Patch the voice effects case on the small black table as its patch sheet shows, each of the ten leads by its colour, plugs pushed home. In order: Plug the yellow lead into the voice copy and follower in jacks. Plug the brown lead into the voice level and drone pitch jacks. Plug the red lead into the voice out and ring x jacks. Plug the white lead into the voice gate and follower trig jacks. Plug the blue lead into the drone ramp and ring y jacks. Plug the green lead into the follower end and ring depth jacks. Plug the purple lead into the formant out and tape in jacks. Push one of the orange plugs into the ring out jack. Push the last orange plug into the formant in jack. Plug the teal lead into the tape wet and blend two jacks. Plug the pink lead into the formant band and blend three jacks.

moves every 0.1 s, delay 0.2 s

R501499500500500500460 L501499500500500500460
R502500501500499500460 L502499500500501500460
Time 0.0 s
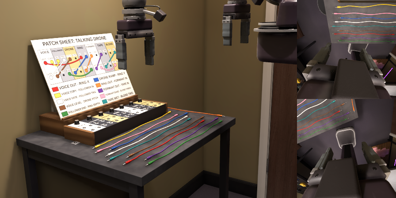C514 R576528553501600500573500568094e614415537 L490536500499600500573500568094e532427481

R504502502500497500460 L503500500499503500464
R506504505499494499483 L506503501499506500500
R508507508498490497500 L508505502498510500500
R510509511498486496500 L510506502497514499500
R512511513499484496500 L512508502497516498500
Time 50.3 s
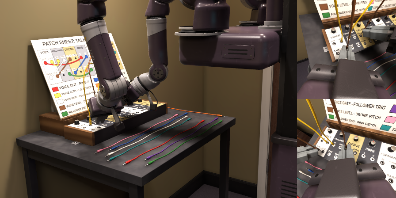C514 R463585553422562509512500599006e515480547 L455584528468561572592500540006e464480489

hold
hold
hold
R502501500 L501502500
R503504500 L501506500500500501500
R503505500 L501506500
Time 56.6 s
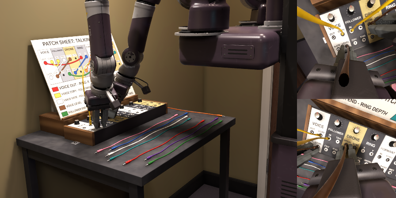C514 R465590553463593505512500599015e513472547 L455588527484592535592501540015e471467503

R504497500 L503497496
R512494499 L506493490
R524491498 L510485480
R536487496 L512480475
R544484495 L512481477
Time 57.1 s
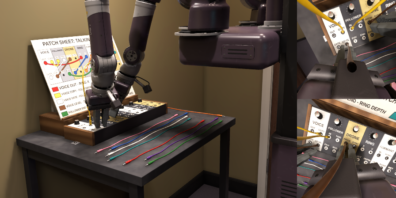C514 R468588552463593505512500599015e515468547 L457586523484592535592501540015e470463500

R543485496 L509486485
R534489497 L504494494499500500500
R521494499 L501499499
R509497500
hold
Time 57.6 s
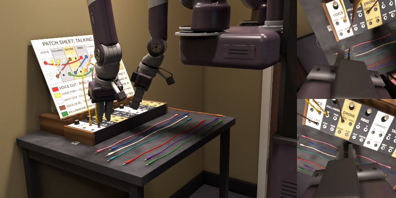C514 R488581550463593505512500599015e520458546 L461579514484593534592501540015e471457495

hold
hold
R504500501500499499525 L502499499499501500525
R507500502500497497500 L503499497497503499500
R512500504500494495500 L504499494494506498500
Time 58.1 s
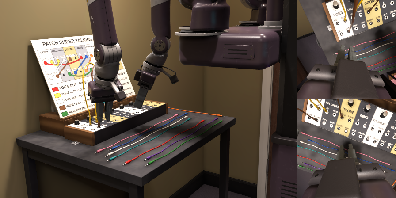C514 R489581550464593505511499599027e520458546 L461580514484593534592501539021e471457495

R517501506500491492500 L506500490492508497500
R521501508501489490500 L508501489490510496500
R524501509501488488500 L508501487488512496500
R525501509502488487500 L508500486488512496500
R525501509503488488500 L508500487488512497500
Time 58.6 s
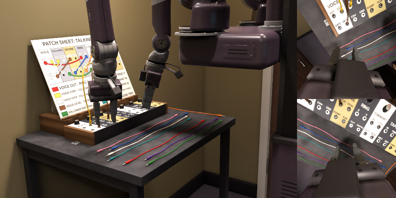C514 R499581553479598500494499600040e521456552 L464580509494598520597501523040e471455496

R524501508503488488500 L509501487487512497500
R525501508504488488500 L508501487487512498500
R524501508505487488500 L508501487487513499500
R525501508505488488500 L509500486487513499500
R524501508505488488500 L509500487487513500500
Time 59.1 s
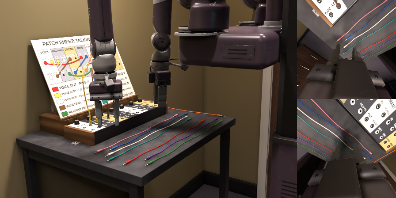C514 R512582558501600503470497595040e526456553 L467581502501600497600499500040e475455499

R522501509506488488500 L508501487488512501500
R522501508506488488500 L508501487488512502500
R522501507506488488500 L508501487488513503500
R523501507507488488500 L509501487488513504500
R523501507508489489500 L509501486488513504500
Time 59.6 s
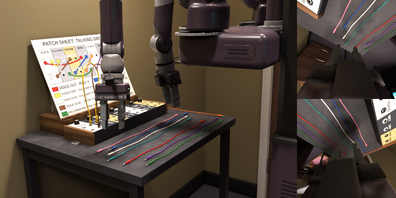C514 R524583562522596515448498585040e526459551 L471582494495597474597499476040e484458502

R524503507508489490500 L509502486488513505500
R525506508508488490500 L509504486489513505500
R528511509508488490500 L510509484489512506500
R530516509508489491500 L512514482489512506500
R531518509508490493500 L513518481490511506500
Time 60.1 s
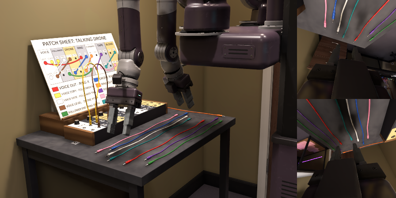C514 R537586567535587535430500571040e526467545 L475585487478588457589500454040e494466507

R529518508507491495500 L512519482492510505500
R521514505505494497500 L509514487495507504500
R513508503503496498500 L506508492497504503500
R506503501e500505498 L504503496e508506495
hold
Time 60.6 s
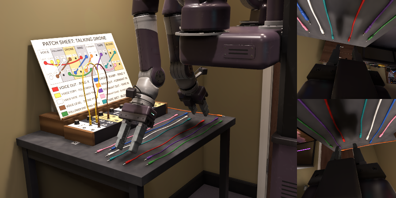C514 R550594570537579549420500561040e527479542 L480593479463579451580501441040e501479509

L501499499
hold
R501500500
hold
hold
hold
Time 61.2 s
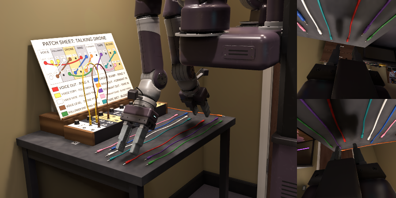C514 R550595570537579549420500560040e527479542 L480593479463579451580501440040e503479508

hold
hold
R501500499 L501500500
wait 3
R502505499500500500474 L501505499500500500474
R504510499 L501511499
R504512500 L501513500
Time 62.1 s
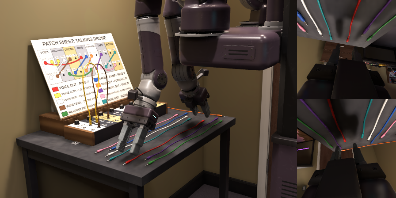C514 R551596570537579549420500560025e527481541 L481595479463579451580501440034e502480508

R502512500 L501512501500501500500
R501509500 L501509500
R501504499 L501505500500500500500
R501502499
R501502499500500500500
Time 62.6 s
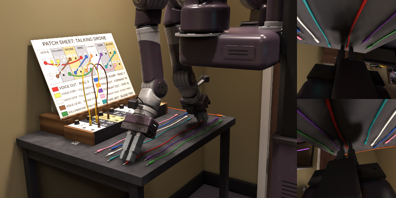C514 R551601570537579549420500560013e527486541 L480600479463578450580500440014e502486509

hold
hold
Re504501501 Le498501500
hold
hold
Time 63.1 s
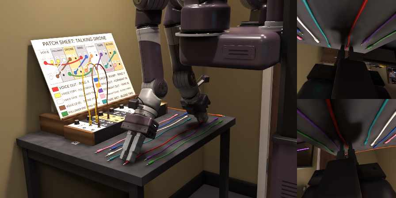C514 R551601570537578550420500560013e527486541 L480600479463578450580500440014e502486509

hold
R501502500499500500486 L501501500500500499486
hold
hold
hold
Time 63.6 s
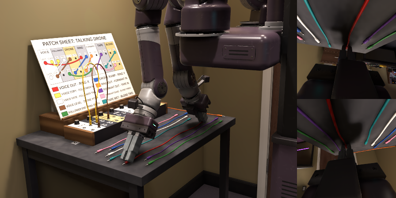C514 R552601570538579549420501560006e527486541 L480600479463578450580500440006e502486509

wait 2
R500500500499500502500 L501499499502500499500
R499497500498500504500 L501496499504500498500
R497491501495500506500 L499490499507500497500
R497486501492500508500 L498485501510500496500
R495483500489500508500 L497483501511499494500
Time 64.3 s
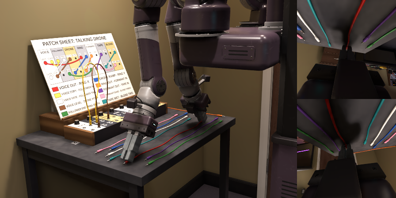C514 R550599570533583546420499560006e529482543 L480598479465582456580501440006e501482505

R493482500487499507500 L495482502512499492500
R489482501484498505500 L491482503512500490500
R486483501483498504500 L489484504511501488500
R483485501483497503500 L487486505510501487500
R481487501483497503500 L486487505510501487500
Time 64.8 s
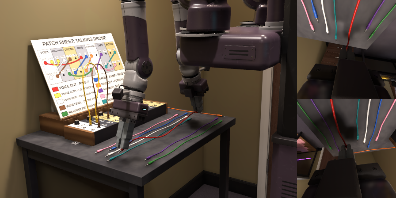C514 R545590570521595522419504558006e535465557 L476589480480595475580501440006e493466491

R479489500483497504500 L484488506511502488500
R477490499484497506500 L483489507512501489500
R477491498486499508500 L484490507513499490500
R477492497487502511500 L484492507513498492500
R479494497490505513500e499497514 L485493507514497495500e476496480
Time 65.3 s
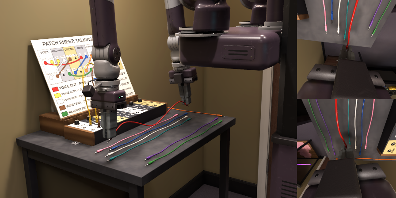C514 R533584570510599494415512551006e527456574 L467582483502600496578496438006e472456484

R480494497492507514500 L486494507515495496500e487499477
R481495497494509515500e504500508 L487494506515492498500e493502477
R483496497495511514500 L488495507514491499500e496504479
R484497497496512514500 L488496507514490499500
R486498497497513514500 L490497507514489499500
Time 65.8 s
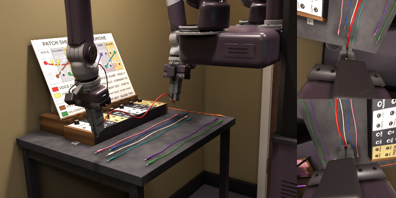C514 R521581569483597481422499562006e530455581 L459579487508597523585506447006e464455473

R487498497497514513500 L491497506513488500500
R488498497497515512500 L492497506512488501500
R489499497498515512500 L493498506512488501500
R490499496498515511500 L494498505511487500500
R490499496497515511500 L495498505511486499500
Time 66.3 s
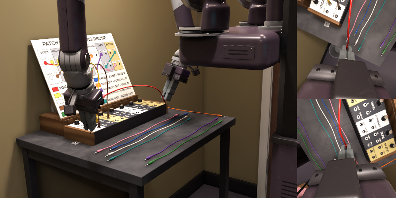C514 R513580568456589485443485581006e531459582 L454578491501588547594515469006e464459464

R490499496497515511500 L496498506511486499500
R491499495497516510500 L497499506510486499500
R491499495496516509500 L497499506510487499500
R491500495496516509500 L498499505510487498500
R492500494496515509500 L500499505510486497500
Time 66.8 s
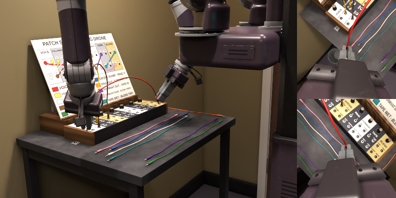C514 R507579566438578497472482594006e528467577 L451578494489577562599516498006e464465458

R493499494495515509500 L501499506510486496500
R492499494494516509500 L502499508510487496500
R492500493493515509500 L502499511510489496500
R491500493493514509500 L500499514509491496500
R487500494493512507500 L498500521507493496500
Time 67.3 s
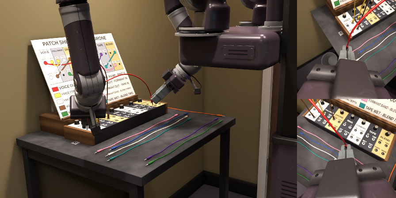C514 R502579563427567510504490599006e522476566 L451578498478566572597506524006e464471456

R481500496494510506500 L495500527504496498500
R473500500496506504500 L493501533502498499500
R467501502498503502500 L490501536
R463501505499501500500 L490501536
R463501506 L490501534
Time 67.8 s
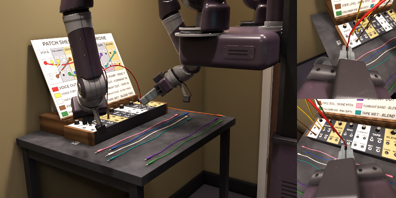C514 R489580562423561516520500598006e518478556 L447579514476562575595499531006e462475470

R468503506 L492503528
R476505505 L494505521
R486506503 L497506513
R494506501 L499506506
R498505501 L501505502
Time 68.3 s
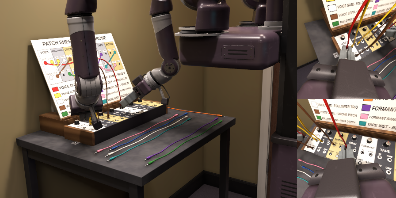C514 R473583565423562516520500598006e516478556 L443581527476561575595500531006e463478482

R500503500
R502501500 L501500500
hold
hold
hold
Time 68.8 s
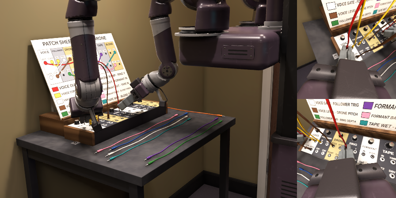C514 R472585565423562516520500598006e515480556 L442583528476561575595500531006e463479483

hold
hold
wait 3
R501502500 L501503500499500501500
R500505500 L501507499
R500505500 L502506499500500501500
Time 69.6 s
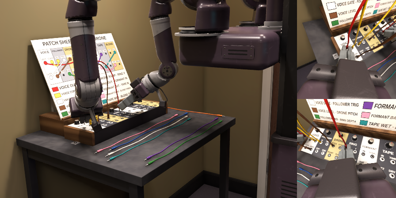C514 R472585565423562516520500598006e515480556 L442584528475562575595500531006e463480483

R501504500 L501504500
R502502501 L502502501
R501500502
R500500501 L502499502
R499500500 L500499502
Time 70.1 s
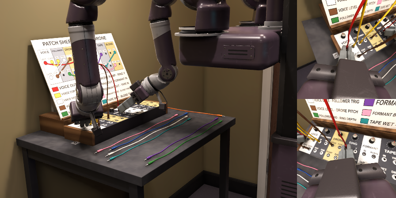C514 R472587565423561516520500598006e515482556 L442586528474561575595501531006e463482483

R499500499 L499499501
R501500498 L499499499
R503500498 L500499498
R504499499 L501499497
R504499501 L503499498
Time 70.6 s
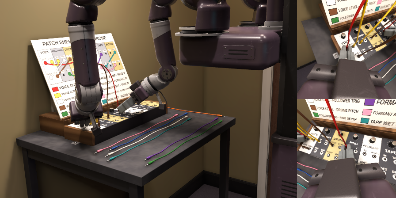C514 R472588564423562516520500598006e515483555 L442586528475561575595501531006e463482482

R504499503 L504499499
R502499503 L504499501
R501500503 L503500503
R501501502 L502501502
R501502500 L501502500
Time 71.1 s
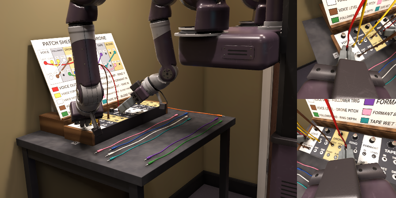C514 R472588565423562516520500598006e515483556 L442586527474561575595501531006e463482483

hold
hold
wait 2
R502501500499500496500 L502501500498500499500
R503501500499500491500 L502502500495500498500
R504500500498500486500 L502501499489500496500
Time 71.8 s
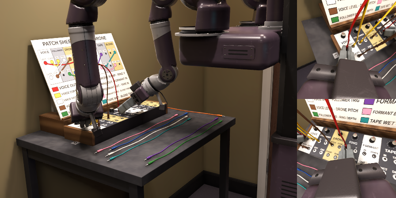C514 R472588565423562516520500598006e515482556 L442587527475561575595501531006e463483483

R505499500497500482500 L502500498484500495500
R505499500496500481500 L502498498482500494500
R504498500496501481500 L503498498482500494500
R503498500497500481500 L502498499482500494500
R502497500497500482500 L502497499482500494500
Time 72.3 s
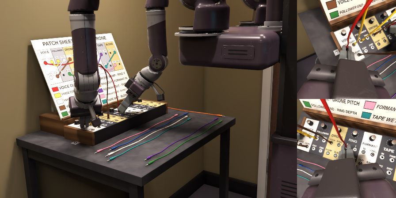C514 R473588565444582511520500598006e515471556 L443587527481580557595501531006e466472491

R502497500498500489500 L503497499483500494500
L502497499484500495500
L502498499490500497500
hold
hold
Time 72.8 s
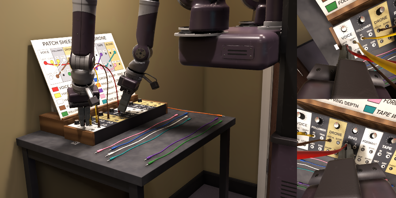C514 R473588564463593507520500598006e515467556 L443586526490595528595501531006e467465501

hold
hold
hold
hold
hold
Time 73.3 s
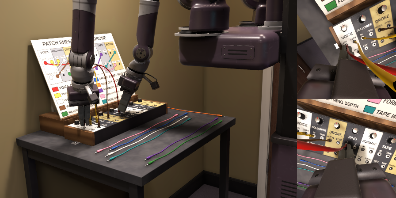C514 R473588564463593507520500598006e515467556 L443586526490596527595501531006e467465501

hold
R502499500500500501500 L502499500502500501500
R502500500501500502500 L501500499504500502500
R502503500 L501503499
R502507500500501499500 L502507499499500500500
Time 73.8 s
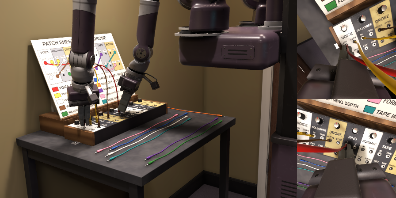C514 R473588564462592508520500598006e515468556 L443586526489595530595501531006e467466500

R502509500499500497500 L502508499497500499500
R503511500 L502509499
R503511500500500499500 L502510498499500499500
R504508500500501501500 L502508498502500500500
L502507497500499500500
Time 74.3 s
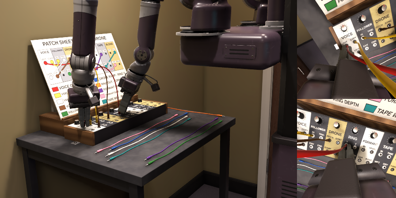C514 R473590564461592508520500598006e514470556 L443588526489595530595501531006e466468500

R503507500499500496500 L502506498497499499500
R503503500 L502503499
R502499500500500497500 L502500499497500499500
hold
R502499500 L502500499
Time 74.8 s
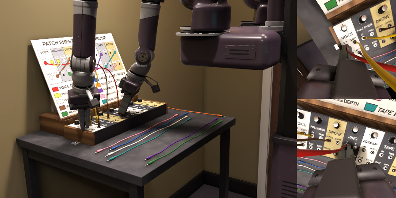C514 R473590564461592508520500598006e515470556 L443588526489594531595501531006e467467499

hold
hold
R502499500500500500510 L502500499499500500510
R502499500500500500509 L502500499500500500509
L501499500500500500500
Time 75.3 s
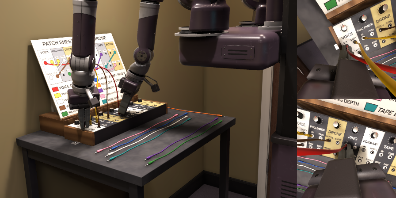C514 R473590564462592508520500598014e515469556 L443588526489595530595501531016e467467500

L501499500
R502498500 L502499499
R504498500 L503497497
R511495498 L506494488
R522491496 L510490475
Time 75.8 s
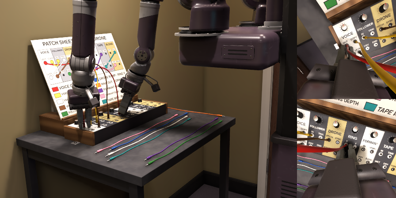C514 R474589564462592508520500598015e515469556 L443588525489595530595501531015e467467499

R533487494 L513486465
R542484492 L517484457
R541485492 L516484459
R532489494 L513488468
R520493497 L508493481
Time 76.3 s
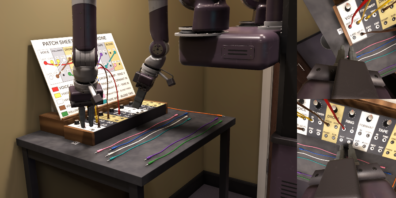C514 R491582561462592508520500598015e519460555 L449581507489595530595501531015e468458485

R509497500 L504497493
hold
R501500500
hold
hold
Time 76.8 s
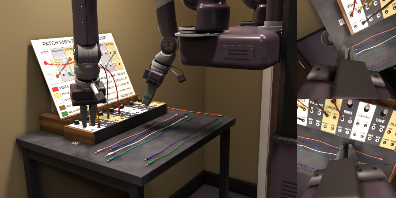C514 R496581560462592508520500598015e520458555 L451579502489595530595501531015e468456482

R503499501500499498525 L502499499499501500525
R505500503500497497500 L502500499497503500500
R508500506500494495500 L503500498495506500500
R512500508499491492500 L505500498493508499500
R515500509499488489500 L506500498490509499500
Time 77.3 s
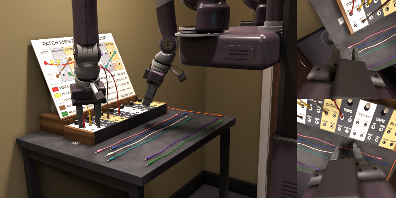C514 R498581561466594506515499599040e521457557 L452579501491596526596502526040e468456483

R517501510500487487500 L506501497489511499500
R517501511501487487500 L507501496489511499500
R516501510501487487500 L507501496488511500500
R516501510501487487500 L508501497488512501500
R516501510502487488500 L507501497489511501500
